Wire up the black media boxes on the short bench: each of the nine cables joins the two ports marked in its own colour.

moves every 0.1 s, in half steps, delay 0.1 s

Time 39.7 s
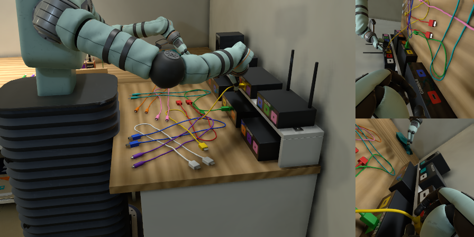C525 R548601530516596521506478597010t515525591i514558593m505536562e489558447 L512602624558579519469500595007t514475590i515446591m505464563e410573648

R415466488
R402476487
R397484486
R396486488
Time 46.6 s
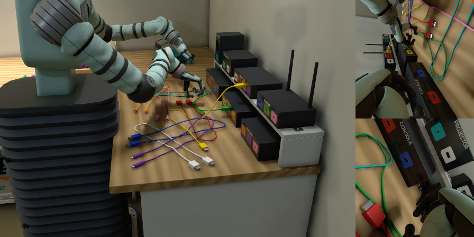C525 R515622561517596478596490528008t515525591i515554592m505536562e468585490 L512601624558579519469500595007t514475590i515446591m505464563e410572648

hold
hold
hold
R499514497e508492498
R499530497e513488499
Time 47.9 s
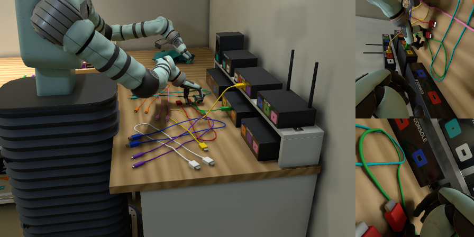C525 R515631563516596479595490528008t514525590i515554592m505536562e471582492 L512601624558579519469500595007t514475590i515446591m505464563e410572648

R517496504
R519498503e514478511
R515500503e517476511
R512502500e511482509
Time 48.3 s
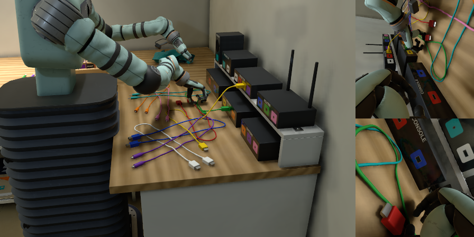C525 R519631564516596479595490528008t514525590i515554592m505536562e473579494 L512601624558579519469500595007t514475590i515446591m505464563e410572648

R507502500e506490506
hold
hold
hold
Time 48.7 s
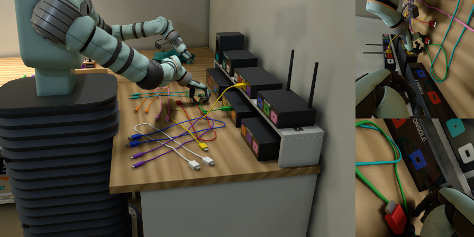C525 R521631565516596479595490528008t514525590i515554592m505536562e475576495 L512601624558579519469500595007t514475590i515446591m505464563e410573648

Rt501501500i500497500
Rt500503500i500495500
Ri500495500
Rt501503501i501495500
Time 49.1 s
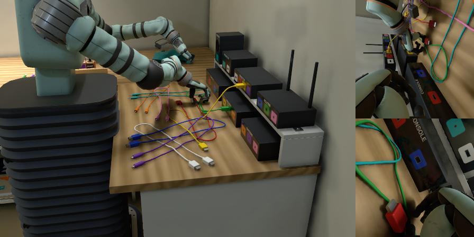C525 R521631565516596479595490528006t514525590i515551592m505536562e475576495 L512601624558579519469500595007t514475590i515446591m505464563e410573648

Rt501503501i501495500
Ri501495500
Rt501503500i501495499
Rt500504500i500495499
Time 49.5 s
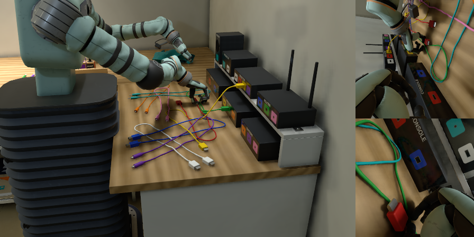C525 R521631565516596479595490528001t514528591i516545592m505536562e475576495 L512601624558579519469500595007t514475590i515446591m505464563e410573648

Rt500504500i500496499
Rt501500500i500498499
Rt502506497i501495497m500500499
Rt502511494i502490493m500500497
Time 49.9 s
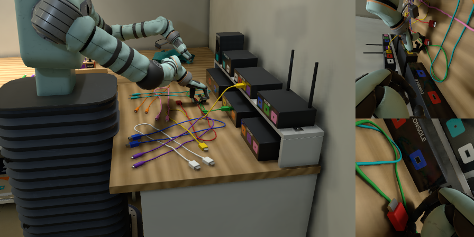C525 R521631565517596479595490528000t514529591i516542592m505536562e475576495 L512601624558579519469500595007t514475590i515446591m505464563e410573648

R498498496t503515492i503487491
R497494498m500500497
R497490498m500500497
R498482499t502513494i502489492
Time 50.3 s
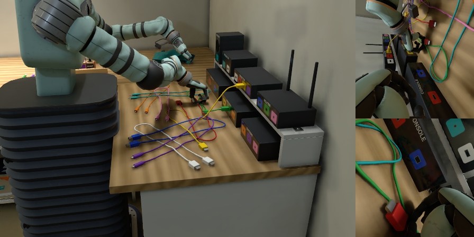C525 R521631565516596479595490528000t514530590i516541591m506536559e475576495 L512601624558579519469500595007t514475590i515446591m505464563e410573648

R499474497m500500497
R498468496t503513493i503488491
R497466498t503514492m500500497
R498478499i503487490
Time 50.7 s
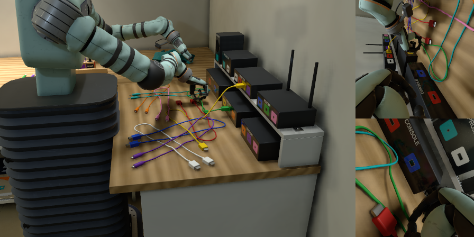C525 R521626565516596479595490528000t514531591i516541592m506536556e475576494 L512601624558579519469500595007t514475590i515446591m505464563e410572648

Rm500501498
hold
Rt503515492m500501499
R496498495500502500500i503487489
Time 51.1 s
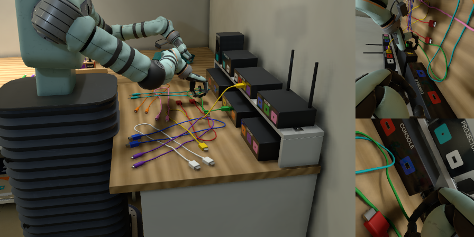C525 R521624565516596479595490528000t514531591i516541592m506537553e476576494 L512601624558579519469500595007t514475590i515446591m505464563e410572648

R490500486500512500500
R482504476501522498500t503515491
R476510470501528498500e487514501
R475514469500530500500e491508503
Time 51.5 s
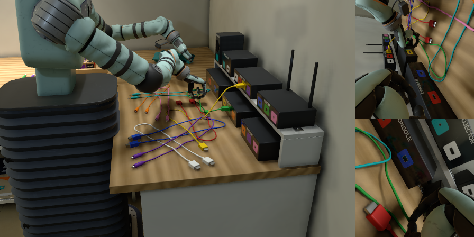C525 R518625561514596478598489517000t514531591i516541592m506538553e474578494 L512601624558579519469500595007t514475590i515446591m505464563e410572648

R478516474500526500500e491506506
R483514482500518500500e491504506
R490506489498510499500e497502505
Re500500504
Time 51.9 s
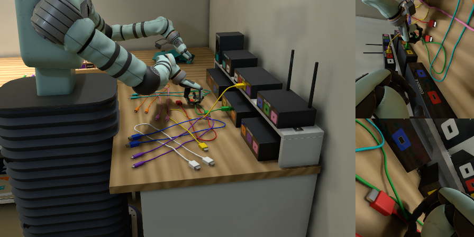C525 R514629557511596476599489500000t514531591i516541592m506538553e472580494 L512601624558579519469500595007t514475590i515446591m505464563e410572648

R499496497499500502500
R498496499
hold
hold
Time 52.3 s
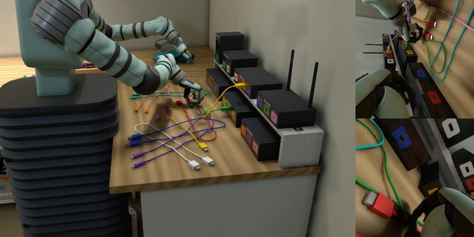C525 R514629557510596475599490500000t514531591i516541592m506538553e472580494 L512601624558579519469500595007t514475590i515446591m505464563e410572648

Rt503513492i503488490m500500501
Rt502506496i501498496m500499504
Rt501497499i499508499m500499507
Rt501494500i498512500m500500505
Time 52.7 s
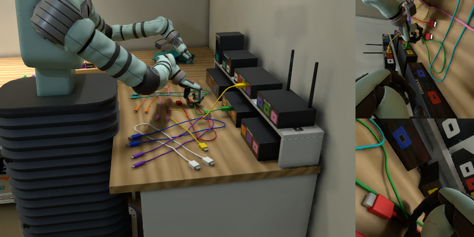C525 R514629557510596475599490500000t514531590i516543591m506537555e472580494 L512601624558579519469500595007t514475590i515446591m505464563e410573648

Rt501492501i498512501m500500505
Rt500495501i499506501m500500504
Rt500498500
hold
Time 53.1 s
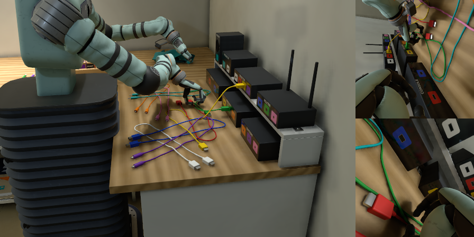C525 R514629557510596475599490500008t515525590i515554592m506537562e472580494 L512601624558579519469500595007t514475590i515446591m505464563e410573648

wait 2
R502488494501498498500
R505470489501496498500
R515460476500490500500
R534460455500482500500
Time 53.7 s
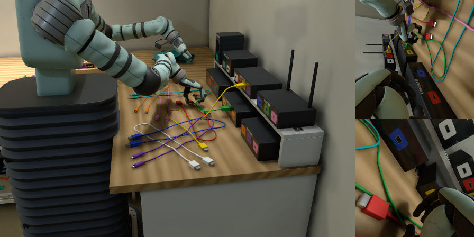C525 R515626556511596475599489501008t515524590i515554592m506537562e472580492 L512601624558579519469500595007t514475590i515446591m505464563e410573648

R542468446500480500500t500501500
R536484452500486500500
R522494466500492500500e520484465
hold
